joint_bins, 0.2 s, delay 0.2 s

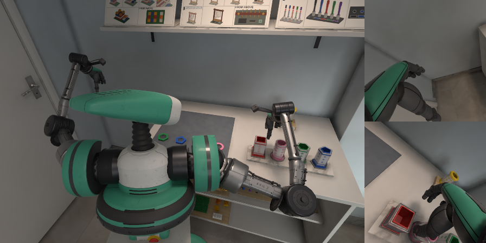R joints 140 123 -92 121 77 -85 16, 369 -541 148, -1 1 -100, 94 -34 -1, 63, tips 15 8 125, 24 86 126, 6 86 125, -10 40 66, -21 39 60. L joints 106 43 -42 73 58 -98 15, 669 327 287, 0 0 -100, -100 0 0, 96, tips 15 12 123, 21 -106 124, 4 -106 125, -13 -107 122, -28 -104 102. Torso joints 114. Base. Camera -386 -146 784, 81 2 -59, -1 -100 -5

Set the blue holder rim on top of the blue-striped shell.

126 111 114 144 117 131 162 169 128 128 128 128 128 128 128 128 128 128 128 128 128 128 128 125 128 128 129 128 130 128 255 128 128 128 128 128 128 128 128 128 128 128 128 128 128 128 130 128 128 128
